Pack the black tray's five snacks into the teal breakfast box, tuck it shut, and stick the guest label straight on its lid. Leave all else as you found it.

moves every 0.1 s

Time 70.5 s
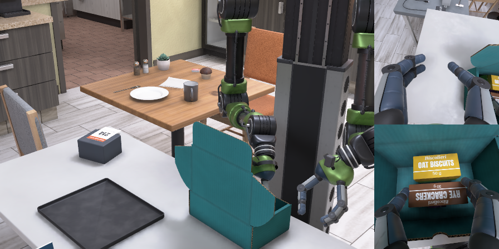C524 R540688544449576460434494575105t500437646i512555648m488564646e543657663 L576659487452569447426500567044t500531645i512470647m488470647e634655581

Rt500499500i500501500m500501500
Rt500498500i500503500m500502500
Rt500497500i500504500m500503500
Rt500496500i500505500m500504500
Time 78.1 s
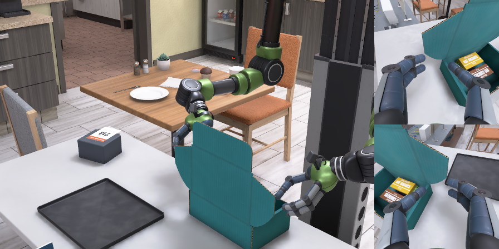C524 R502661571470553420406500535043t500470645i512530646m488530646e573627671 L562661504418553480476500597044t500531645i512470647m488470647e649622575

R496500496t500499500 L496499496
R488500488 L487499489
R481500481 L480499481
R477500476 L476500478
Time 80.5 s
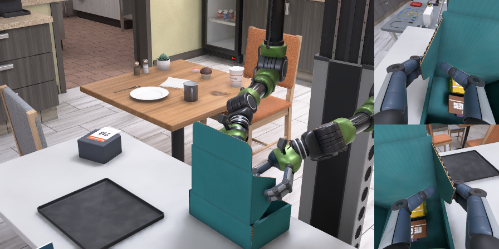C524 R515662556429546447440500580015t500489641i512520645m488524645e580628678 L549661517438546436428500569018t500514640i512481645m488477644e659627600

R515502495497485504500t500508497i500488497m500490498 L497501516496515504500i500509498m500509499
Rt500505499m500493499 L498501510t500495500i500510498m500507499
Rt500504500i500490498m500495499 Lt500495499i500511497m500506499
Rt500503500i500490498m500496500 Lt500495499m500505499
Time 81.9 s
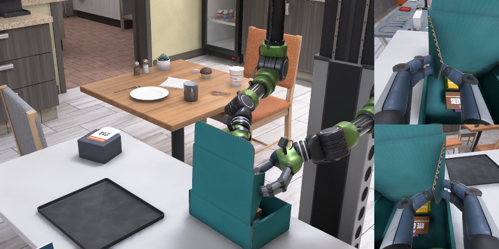C524 R518662555434542438432500573001t500496641i512516646m488513644e581627679 L549662520430542442436500577001t500506641i512487646m488490644e659628600

R502505508499496503500i500485495 L509504498497505501500
R506510512497492506500m500497500 L514510501494509504500i500514495
R510515514496488510500 L515515505491512506500m500504499
R513519514495485512500t500507497 L515519508489515507500
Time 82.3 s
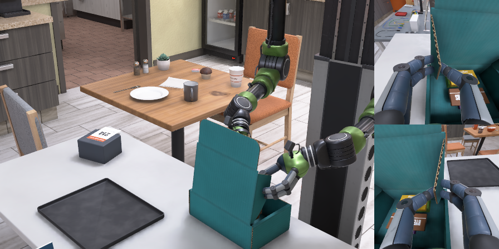C524 R519664558436536432426498567000t500496641i512515646m488513644e582627682 L552664521424536446443502582000t500506641i512488646m488490644e660628601

R512522513494484513500 L514521509488516507500t500493497
R510523512494484512500 L512522508488516507500
R508524512494483512500 L511523506489516507500m500503499
R505524511495483512500m500499500 L510524503489517507500
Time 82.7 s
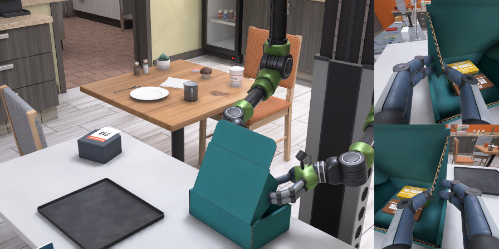C524 R522669562444523421417491556001t500495642i512516646m488511644e584627683 L556669523414523455456509589001t500507642i512487646m488491644e659627599

R503523510495484512500 L510522500489516506500
R501516507497488508500 L506516499492512504500t500491496i500515495m500501500
R501509503 L503509500
Rt500510495
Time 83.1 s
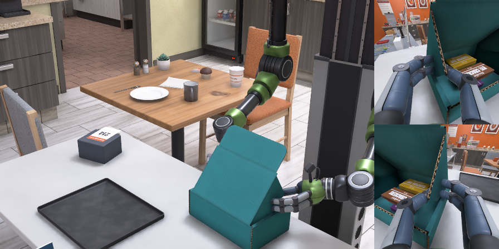C524 R523676565456511411411483542002t500495642i512516646m488512645e583627680 L559675523406511467470517594001t500507643i512487646m488491644e656627591

hold
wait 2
L499501501i500514495
L499501500t500496498i500506498m500501500
L499501499t500501500i500499500m500499500
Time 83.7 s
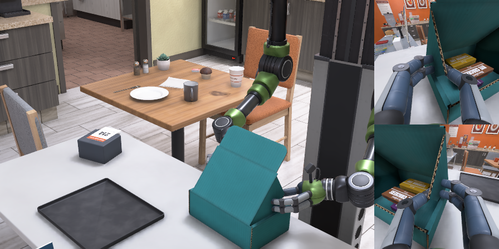C524 R523676565456511411411483542001t500495642i512516646m488512645e583627680 L560675523406511468470517594001t500507643i512486646m488490645e656627591

L501501500500501498500t500502500i500498500m500498500
L511500508498499496500t500503500i500497500m500497500
L523498518495496493500t500504500i500497500m500496500
L533495524493494490500t500512501i500491500m500490501
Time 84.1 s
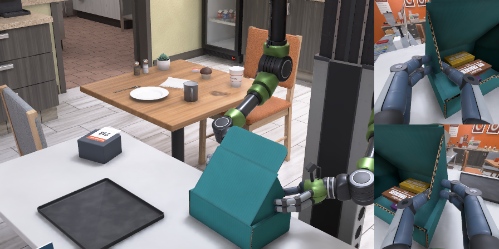C524 R523676565456511411411483542001t500496642i512516646m488512645e583627680 L561676524406513468470519594007t500509643i512482646m488488645e658627596

L537491522492494488500t500518502i500485500m500485501
L536485512491495485500t500516502i500489500m500487501
L534480501490495483500i500495500m500492501
L532476494490495481500t500505501m500496501
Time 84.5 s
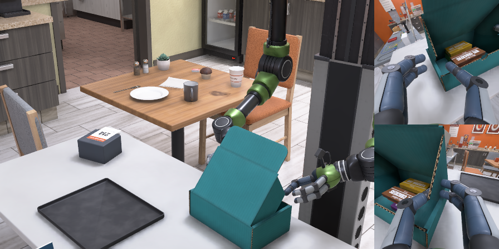C524 R523676565456512411411483542001t500496642i512516646m488512645e583627680 L575672530412525459469535588039t500528645i512470646m488473646e667627611

L529473493489496481500i500501500
Rt500510494m500499500 L519464495488498482500
L509453497487500483500
L497443499487501483500
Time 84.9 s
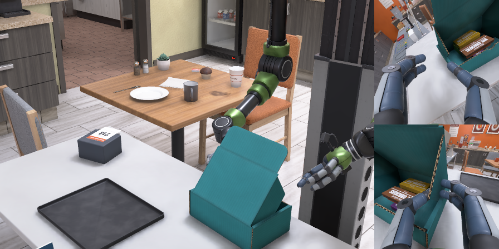C524 R523676565456512411411483542001t500496642i512516646m488512645e583627680 L582663528420537453474550583041t500530646i512471646m488472647e670626617

L491437500486502483500
L487434500486503484500
L485434501485504485500
L480443508486505485500
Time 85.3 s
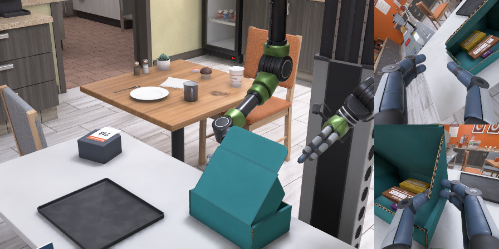C524 R523676565456511411411483542001t500496642i512516646m488512645e583627680 L578639528427545448490569572041t500530646i512471646m488472647e669627612

L473455516485505485500
L462472527485506485500
L454485535485508486500
L449493540486509486500
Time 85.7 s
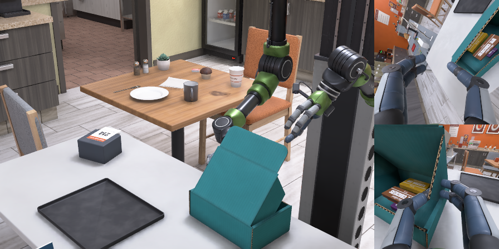C524 R523676565456512411411483542001t500496642i512516646m488512645e583627680 L567627535432548444508580559041t500530646i512471646m488472647e663628603

L448497543486509486500
L447497543485509486500
Rt500511493m500499500 L450497541486509487500
L465497530490507491500
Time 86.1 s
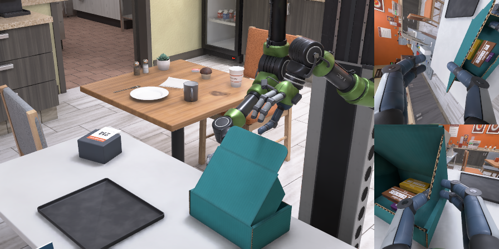C524 R523676565456512411411483542001t500496642i512516646m488512645e583627680 L549627549434549443528586542041t500530646i512471646m488472647e651627599

hold
L496499505
hold
hold
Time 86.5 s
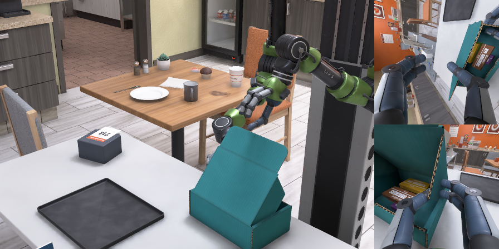C524 R523676565456512411411483542001t500495642i512516646m488512645e583627680 L544626553434549443533587538041t500530646i512471646m488472647e647626599

hold
hold
L502500500
hold
Ri500486495m500501500
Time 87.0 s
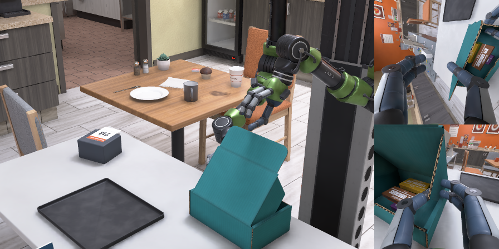C524 R523676565456512411411483542001t500495642i512516646m488512645e583627680 L544626553434549443533587538041t500530646i512471646m488472647e647626599

L501500500
hold
hold
Ri500487496m500495497 L498510505501500498500
L496520510502500497500
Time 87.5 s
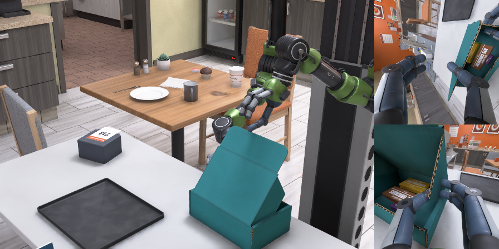C524 R523676565456511411411483542001t500496642i512516646m488512644e583627680 L544628554435550443533586538041t500530646i512471646m488472647e647626599

Ri500486496m500497498 L498529515503500496500
L501531516503500497500
Rm500499500 L504534514503500496500
L502537510503500496500t500503500
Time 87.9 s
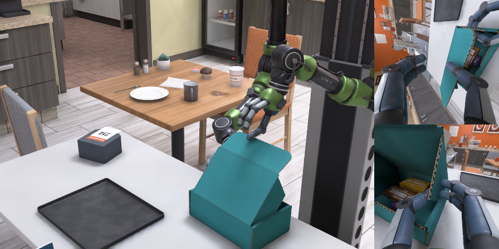C524 R524676565456512411411483542001t500495642i512516646m488512644e583627680 L544638559437555445537583541039t500527645i512471646m488472647e649627600

L499538504504500496500t500504501
L496538499505500495500t500505501
L492535494506500494500t500505501
L489532489506500494500t500506501
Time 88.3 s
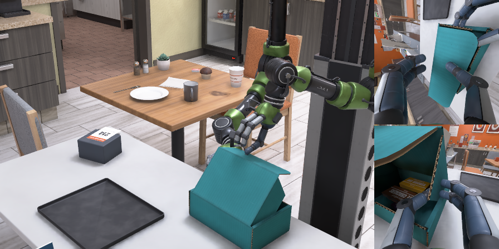C524 R523676565456512411411483542001t500495642i512516646m488512644e583627680 L542651558441562448543578546039t500527645i512471646m488472647e648627600

L485527486505500494500t500507501
Rt500512492i500486495m500500501 L486521487505500495500
L495506495t500507501
Rt500509494i500489496 L506492504
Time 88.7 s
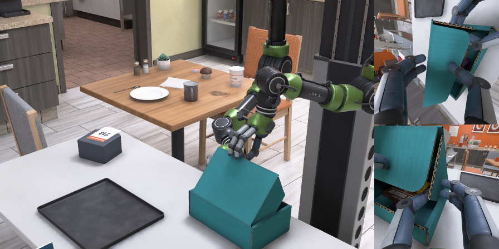C524 R523676565456512411411483542001t500495642i512515646m488512645e583627680 L538657555445568452547573550045t500533646i512471646m488472647e642625597

R499499500t500503498i500496499m500500499 L511486508
R499498501t500499500i500501500 L509488507t500501501
R509498510505498501500t500498500i500502500m500502499 L505493504t500499500
R520497520509497501500t500498500i500504500m500504500 Lt500498500
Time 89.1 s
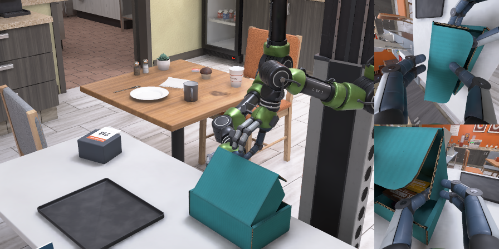C524 R523676565457513411410483541005t500493642i512517646m488512644e583627680 L541653557445568452547573550046t500534646i512471646m488472647e644626598

R527498528512495502500t500498500i500504500 Lt500498500
R524498529512493504500t500498500m500501500 L501499500t500498500
R510498525510490508500t500497500i500500501m500499500 Lt500498500
R496500519508488511500t500493501i500499500m500501501 Lt500498500
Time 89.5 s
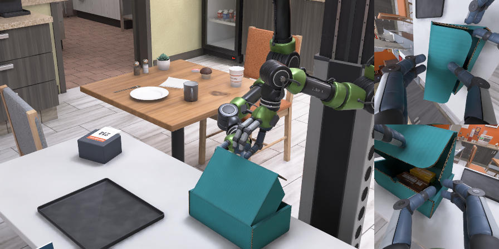C524 R531675575463523410409473531010t500490642i512520646m488515644e591626688 L541653558445568452547573550043t500532646i512471646m488472647e644626598

R489506512505489510500t500492502m500502502 Lt500498500
R491510506t500493503m500503502 L500502499
R496510502501497503500t500495502 L499510499501500499500
Rm500502501 L499520499502500498500
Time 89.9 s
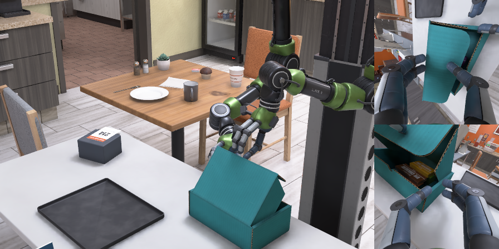C524 R528678578470524408409464520019t500482645i512519646m488517646e590626685 L541654557445569452547573550041t500529646i512471646m488472647e643626598

L499527499
L499530499501500499500
Rt500497501 L500532500499500500500
L502531501498500501500t500501500m500499501
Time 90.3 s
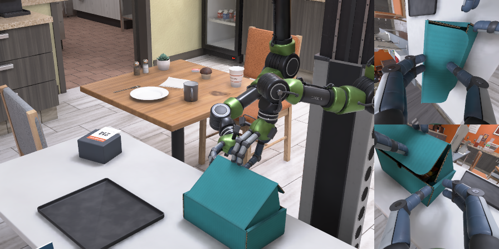C524 R528679578470524408409464520022t500480645i512519646m488519647e590626684 L541664557446570452548572551041t500529646i512471646m488470647e644626598

Rt500499500 L505528503497500503500
L507524505497500504500t500502500
L506516504m500501500
L504508503499500502500
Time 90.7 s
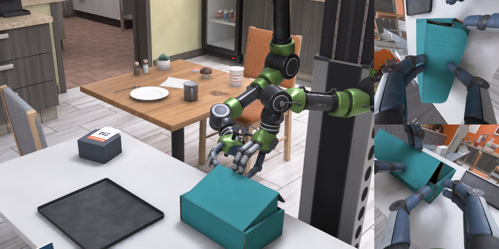C524 R528679578470524408409464520022t500480645i512519646m488519647e590626684 L542672558444566450545575549043t500530646i512471646m488470647e649627599

hold
hold
Lm500502500
hold
L498501497
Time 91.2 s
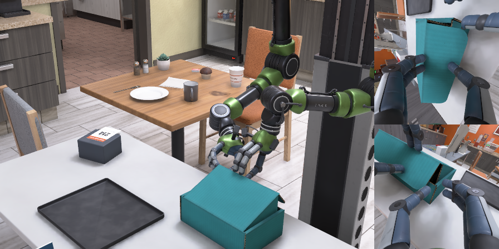C524 R528679578470524408409464520022t500480645i512519646m488519647e590626684 L542672558444566450545575549043t500531646i512471646m488470647e649627600

L493504492502498498500
R494496500501500501500 L492509489503497497500t500499500
R482491499501502503500 L495514489503497497500m500501500
R470486501502504505500 L501519493502498498500
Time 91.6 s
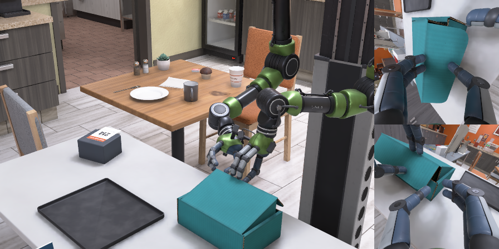C524 R526678578469524408410462520022t500480645i512519646m488519647e589626684 L540674556447568450545573551042t500531646i512471646m488471647e645626598

R466485508503505507500 L506522496
R466488521506506508500 L508524498
R468492538508506510500 L508525500
R468495551509506510500 L505522501
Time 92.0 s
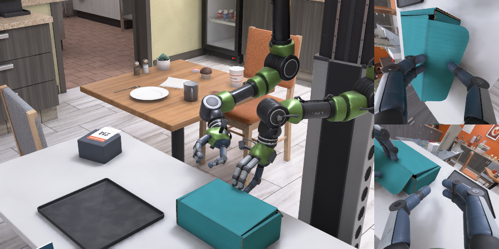C524 R514674583461526412415453524022t500480645i512519646m488519647e590627682 L542682554448569450545572552042t500530646i512471646m488471647e646626598

R469496558510506511500 L503515501
R468497559510506511500 L502512501
R467498559511506511500 L501511499t500499500i500502500m500503499
R467500558511506510500 L502501498503500499500t500495499i500507499m500508499
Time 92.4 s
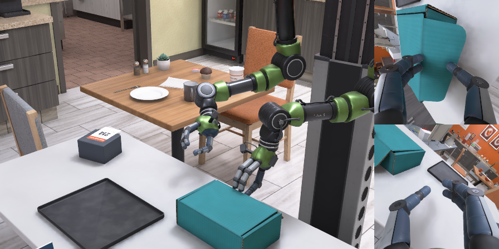C524 R503672604452530418423440523022t500480645i512519646m488519647e595626680 L543685555447568449544574551047t500528645i512465647m488464647e647626598

R467499558511506510500 L504484497506499502500
R466499557510506511500 L506468496509497504500m500509499
R465499557510504511500 L508456496510496506500
R464500556510502512500 L508456493513494507500t500496500i500504500m500505500
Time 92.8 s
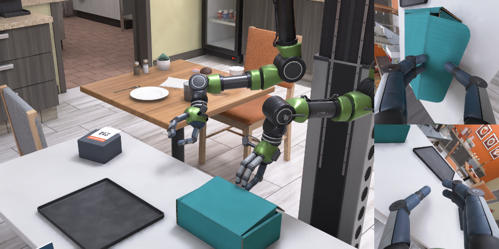C524 R490672623443533424433429519022t500480645i512519646m488519647e595626676 L544677554445570454540570558035t500524644i512472646m488471646e649627598

R462502555510499512500 L506465487516491507500t500495499i500504499m500505499
R458504552510497513500 L503477478520487506500t500495499i500505499m500505499
R453507549510494513500 L501486472523484505500t500494499i500506499m500505499
R450509547511491514500 L500490468525483504500t500495499i500505500m500505500
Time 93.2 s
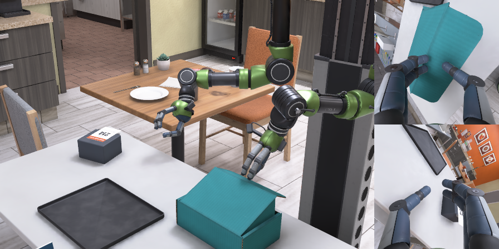C524 R476674641441533426444418509022t500480645i512519646m488519647e584627674 L546668548445575462526558577024t500518643i512478645m488477645e647626595

R449509546511489514500 L501492467526482504500t500494499i500505500m500505500
R449509545511488514500 L501492467526482504500t500502503i500499502m500500502
R449509545510488514500 L502492467527482504500t500501503i500502502m500502502
R449509544510488514500 L502492466527482505500t500500502i500502501m500501502
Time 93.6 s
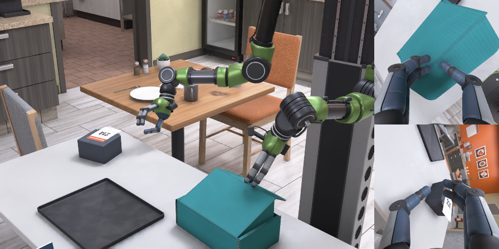C524 R458677657446532422458409492022t500480645i512519646m488519647e563626678 L546665537449582475506532595019t500517645i512480647m488481646e641624587

R449509544511488514500 L502493466526482505500t500496500i500505500m500504500
R449509544511488514500 L502493466526482505500t500495500i500505500m500504501
R449509544511488514500 L502493466526482504500t500495500i500505500m500504500
R458507536509490511500 L502493467526482504500t500495500i500505500m500505500
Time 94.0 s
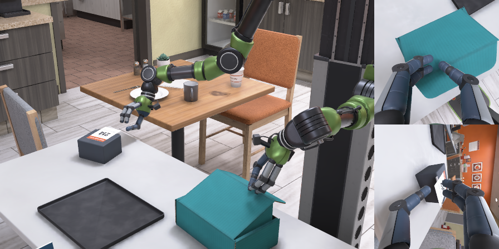C524 R440681671453532418477406476022t500480645i512519646m488519647e540619687 L546663526448585491484501599009t500512645i512485647m488486647e637620577

R475504522506494507500 L502493467526482504500t500495500i500505500m500505500
L503493467526482505500t500495500i500505500m500505500
L503493466526482505500i500505500m500505500
R502498500 L504493466526482505500i500505500m500505500
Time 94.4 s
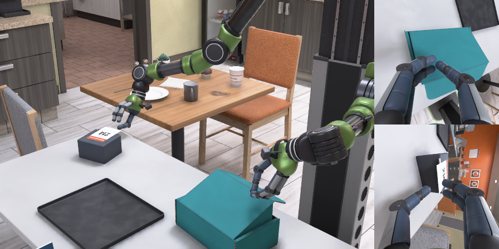C524 R433682677455534417484406470022t500480645i512519646m488519647e531613691 L546661515444583505464470588000t500506645i512491647m488492647e635616566

L503493466526482505500t500498499i500502499m500502499
L502494473521485504500t500491496i500506497m500506497
L501496484513491502500t500486493i500510495m500510495
Lt500488494
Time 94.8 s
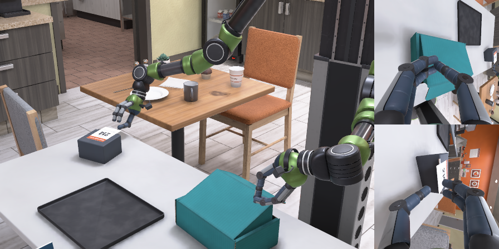C524 R433682677455534417484406470022t500480645i512519646m488519647e531613691 L546659505438577516452447570000t500502644i512495646m488495646e634610557

Lt500496498i500504499m500504499
Lt500501500i500500501m500501500
Li500501500m500501500
Lt500499500i500501500
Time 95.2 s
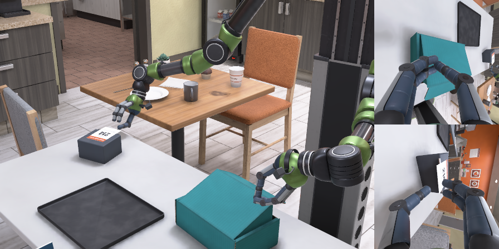C524 R433682677455534417484406470022t500480645i512519646m488519647e531613691 L546659505438577516451446569000t500504644i512495646m488495646e634610557

Li500501499
R502498499
hold
hold
hold
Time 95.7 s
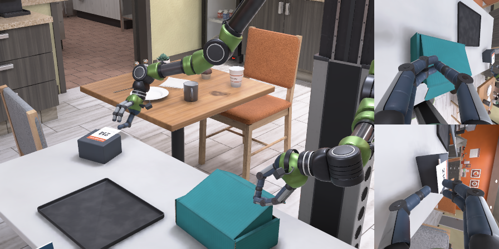C524 R433682677455534417484406470022t500480645i512519646m488519647e531613691 L546659505438577516451446569000t500503645i512494646m488495646e634610557

R515489484499503497500t500496500i500505500m500505500 L505498507494504499500
R528478469498506493500t500487500i500513500m500513500 L508497513488508498500t500506500i500495500m500495500
R539471455497508491500t500482500i500518500m500518500 L510496519483512497500t500518501i500485501m500484501
R541468450497509490500 L511495521481513497500t500522501i500481501m500479501
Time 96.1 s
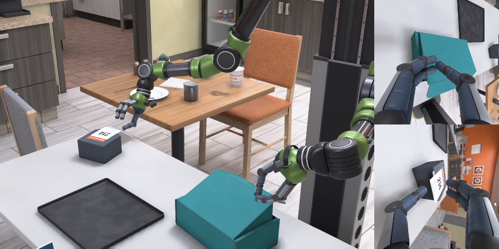C524 R440677669453536420476407472044t500469645i512530647m488529647e543620685 L548658509441580512456455578003t500509645i512489646m488490646e635613561

R539474445496510488500 L511496522481513496500t500521500i500482500m500481500
R535480441495511487500 L511496522481513496500i500488500
R530487437494512485500 L510496521481514496500t500506500
R526491434494513484500m500501500 L509496522481514496500
